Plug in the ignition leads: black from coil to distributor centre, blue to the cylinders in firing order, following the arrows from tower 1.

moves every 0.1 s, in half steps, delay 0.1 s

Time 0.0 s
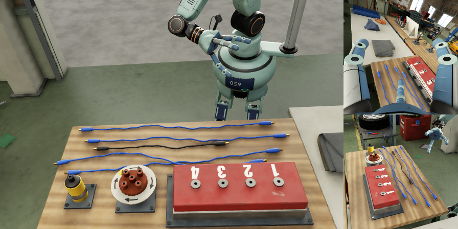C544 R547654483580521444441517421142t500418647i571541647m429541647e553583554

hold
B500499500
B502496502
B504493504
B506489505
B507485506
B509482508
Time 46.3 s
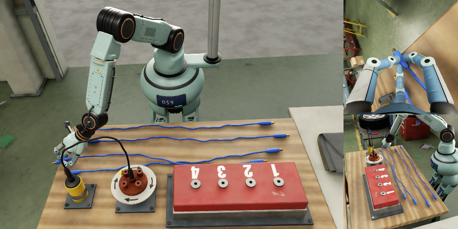C544 R374735438433573485571568515009t500490643i514505645m487505645e445617485

R520422508489514497500t500506498i481493489
R527424510484522495500
R529434511479528494500
R532440513477530495500i480494489m519494489
R533442510477530495500
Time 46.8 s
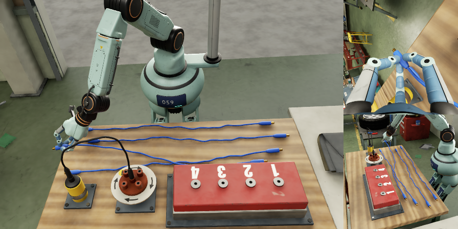C544 R380715440433573487574566491009t500490644i514505645m487505645e453604494

R533446510477528495500
R535446509477530495500
R537446509477530495500t500505497i480494488m520494488
R539446508477530495500
R539446508478530497500
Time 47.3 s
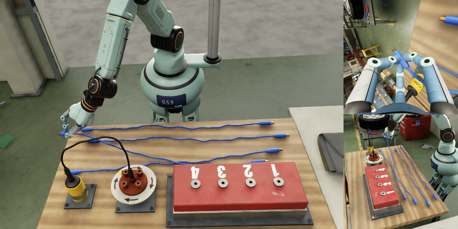C544 R389700442433574489570557457009t500490644i514505645m487505645e462594503

R540448506478530497500t500504498i479494488m520495488
R541450503478528497500m521495488
R541448503477528495500i479495488
R541450503477530495500
R542450501478530497500i480496489m520496489
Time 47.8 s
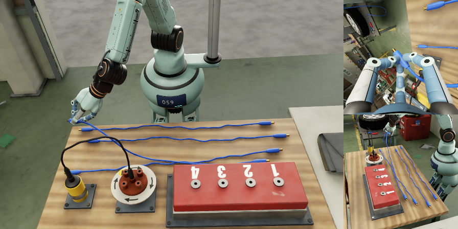C544 R401685444433574492556542428009t500490644i514505645m488505645e470587512

R544450498478530497500t500503499
R543450496478530497500i479496488m521496488
R544452494478530497500
R546452493478528497500
R546452491476528497500
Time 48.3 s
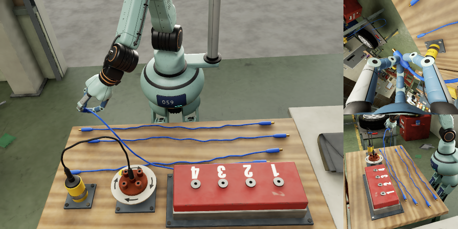C544 R413672443433574495533523408009t500490644i514506645m488506645e476583519

R544456487477530499500t500502499
R546456485478530499500
R547456482478530497500
R546458478478530499500i478496487
R545460477477530499500t500501500
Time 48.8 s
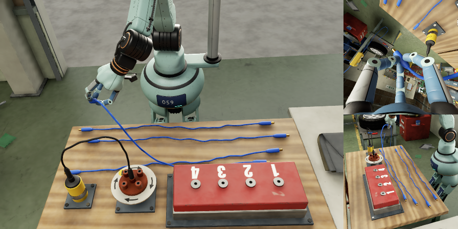C544 R426659439434575497506502400009t500490644i514506645m488506645e479582522

R546462472477528499500
R547464470477528499500m521496488
R545468464478530499500
R544472460478530499500
R544478454477530499500i477496487
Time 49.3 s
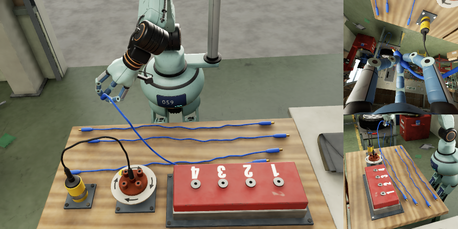C544 R438649431434575500477481405010t500490644i514506645m488506645e481583518

R541484453477530501500
R538492449477530501500
R537498446477528501500
R534506442477528501500
R530514444477530501500
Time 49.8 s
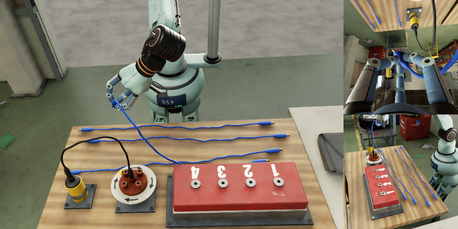C544 R450646417434575503452461421010t500490644i514506645m488506645e485590504

R525522443477530501500
R521530444477528501500m522497487
R519538449477528501500
R516544453477530501500
R511548458477530501500
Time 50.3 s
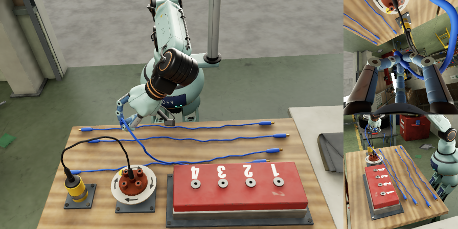C544 R456654403435576506433447448010t500490644i514506645m488506645e488603487

R508554461475528502500
R508556466476528504500
R507558470478530503500
R504562475478530503500
R501562478478528503500
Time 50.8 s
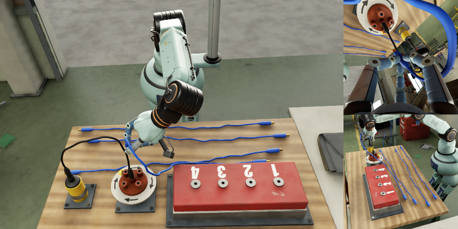C544 R458670393436576508424438481010t500490644i514506645m488506645e490618476

R501568483478528503500
R502576487479528501500
R501576491484520501500
R500570494490512501500
R501554497
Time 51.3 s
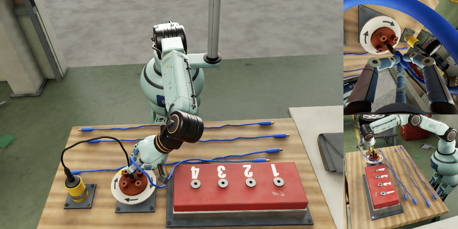C544 R459688390436576510424435509010t500490644i514506645m488506645e490628470

R501538497
R500518500
R500506500
hold
hold
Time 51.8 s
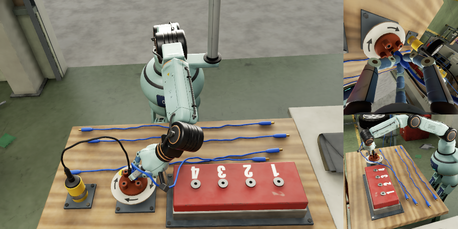C544 R459697389436576510424435512010t500490644i514506645m488506645e490631468

R510508499497500497500
R516516497496500495500m522496487
R508516499
R499516503
R492514507
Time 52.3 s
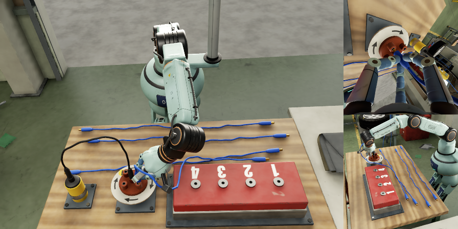C544 R461700389438578509423437513010t500490644i514506645m488506645e490631468

R491512509
R494508506
R498506501
R500508500
R502510499
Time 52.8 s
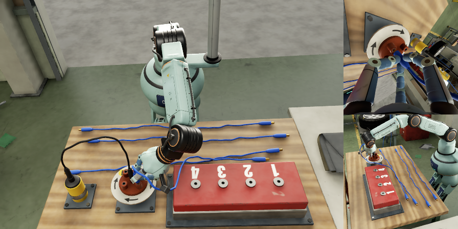C544 R459702390438578509423437513010t500490644i514506645m488506645e490630469

R503508497
R503508497
R501508497
R498508501
hold
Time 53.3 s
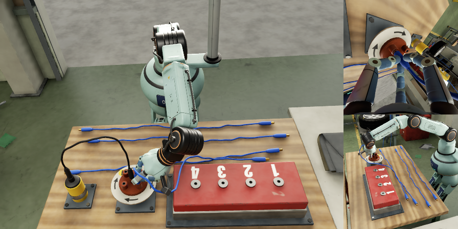C544 R460704390438578509423437513010t500491644i514507645m488507645e490631468

hold
hold
Ri488497495m511497495
Ri499500500m501500500
Rt500498500i502501500m498501500
Rt500495501i503502500m497502500
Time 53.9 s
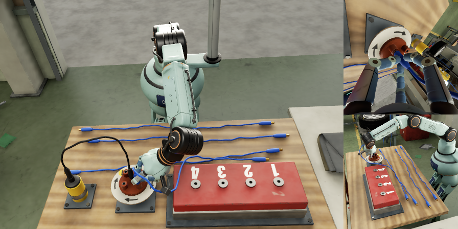C544 R460704390438578509423437513011t500491644i515507646m487507646e490631468

Rt500496500
hold
Rt500496500i499500500
Rt500495502i500501501m499501501
R500494500499500496500t500495502
R499488503498500488500t500496502m499501501
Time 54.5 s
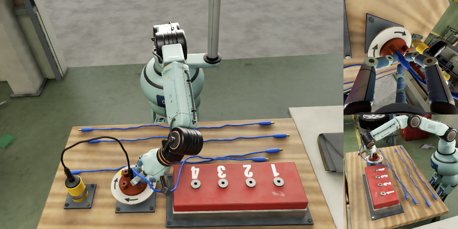C544 R460704390438578509423437513020t500484645i517509646m484509646e490631468

R493480504497500480500
R489474504497500472500m499501500
R488476502496500470500i500501500
R489486499497500472500
R493494498497500480500
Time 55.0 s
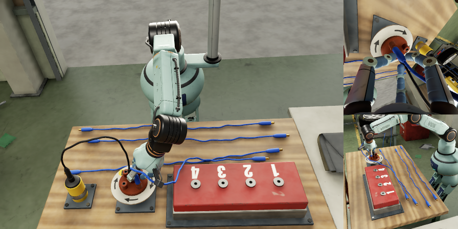C544 R458699391455589507412454514024t500480647i517510647m483510646e484624472

hold
Ri501500500
hold
Rt500505500i496497500m504498500
hold
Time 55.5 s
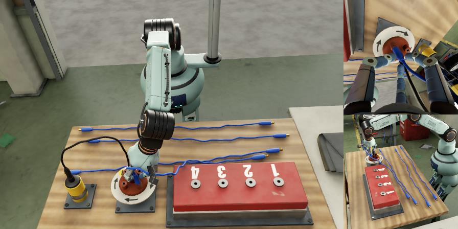C544 R458698390462593506409462515024t500480647i518510647m482510646e482622472

Rt500505500i495498500m504498500
Rt500505500i495498500m504497500
Rt500505500i499500499m504497500
Rt500500499i500500499m504497500
Rt500499499m504498500
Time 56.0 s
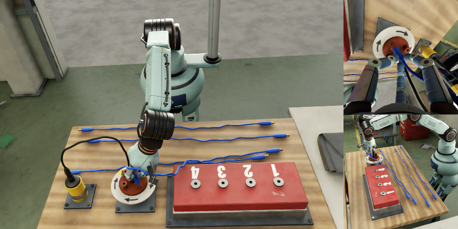C544 R458698390462593506409462515012t500487647i514509647m488507647e482622472

Rm504498500
Rm504498500
Rt500504499i494496497m506497497
R500500500499500498500t500514493i481489489m517490488
Rt500521487i472484480m526485478
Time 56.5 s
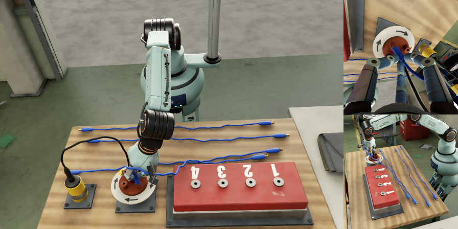C544 R458698390462592506409462515010t500486646i514508647m492505647e482622472

Rt500517490i476486483m523487482
Rm522488483
Ri477487484
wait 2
Rt500513493i479488486m519490486
R502498499t500504497i488493493m508496493
R501498497t500494501i500500499m495504499
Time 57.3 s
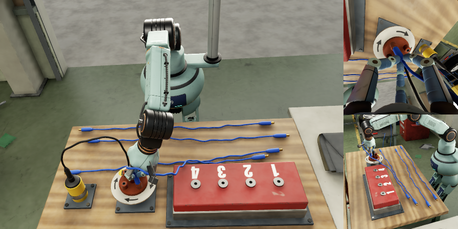C544 R458698390463593505408463515005t500490644i513507646m493503645e481622472

R501498496t500491502i504503500m491507501
R499500496t500491503i504503501m490508503
R501500496i504503501m493505502
Rt500499501i503502501m497501501
hold
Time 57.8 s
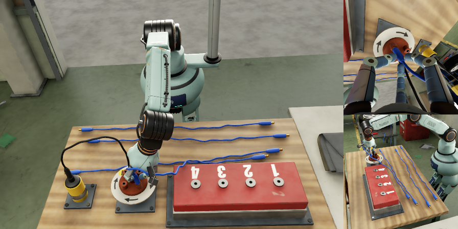C544 R458698390463593506408463515021t500481647i516509646m485509646e481623472

Rt500506500i496498500m504497500
Rt500506500m505497500
Rt500506500i495497500m505497500
Rt500506500i495497500m505497500
Rt500506500i495497500m505497500
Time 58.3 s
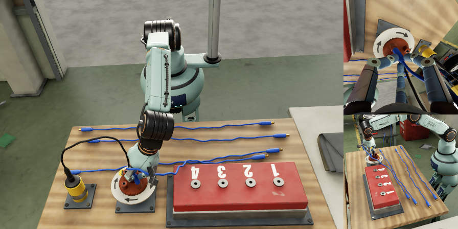C544 R458698389463593505408463515015t500486647i514508647m486508647e481623472

Rt500502499i499499499m505497499
Rt500512494i486492492m514492492
Rt500522487i473484481m526485481
Rt500522486i471484479m527485478
Rt500516490i476487484m523487483
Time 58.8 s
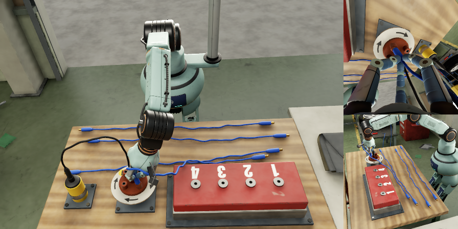C544 R458698389463593505408463515004t500493646i511505647m490505647e481623472

Rm524487483
R497500499t500517490i475487483m525486482
Ri474487482m525486481
hold
R503500501t500519488i472485479m527485479
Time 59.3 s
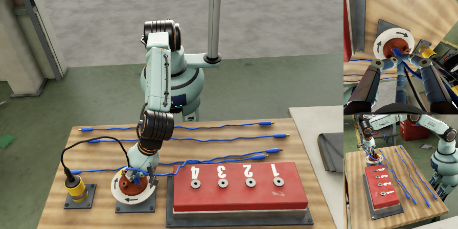C544 R458698389463593505408463515003t500494645i511505647m490505647e481623472

R508502504t500520487i472485478m528484477
R508504504t500519488i472485479m528485478
R507508502t500516490i475487482m525486481
R504514501t500518488i472485479m527485478
R502520499i472485478m528484477
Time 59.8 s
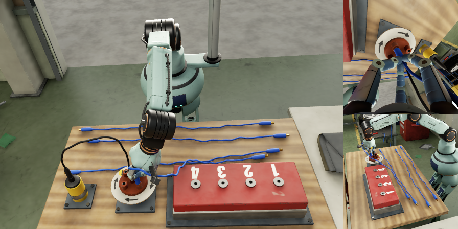C544 R459698390463593505408463515002t500495645i511505647m490505647e482623472

R500524500t500519487i471484477m529483476
R500528500t500519487i470483476m530483475
R498526501t500520486i469483475
R499526503t500520486i469482474m531482473
R498526501i468482473m532481472
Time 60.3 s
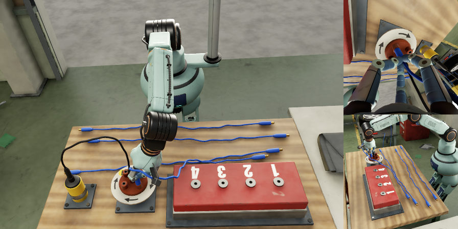C544 R459700390463593505409462515002t500496644i510506646m490506647e482623472

R499526498t500521485i467481472m533481471
R501526496
R501524496
R501516496
R499506498
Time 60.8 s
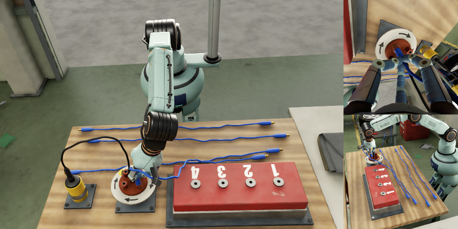C544 R460700390462593505409462515002t500497643i510506646m490506647e482623472

R497500499
R499496498
R500496500
R500498500t500518487i470484475m531483474
Rt500514491i472486479m528486479
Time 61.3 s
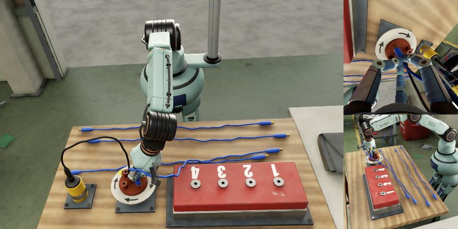C544 R459700390463593505408463515000t500498643i510504646m490504647e482623472

Rt500509494i475490483m525489482
Rt500510494i475489482m526489481
R500500500t500502497i482494488m518493487
R500498500t500487503i498503497m502503497
Rt500476505i510509500m490509500
R502498499t500476506i512511501m489510501
Ri513511502
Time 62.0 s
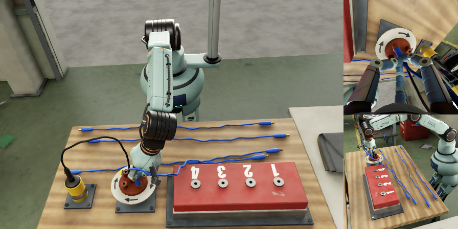C544 R459699390463593505408463515006t500491643i511504645m489504645e482623472

Rt500495501i509508501m495504501
Ri506505501
R496502499
R494506500i501501500
R494508500i499500500
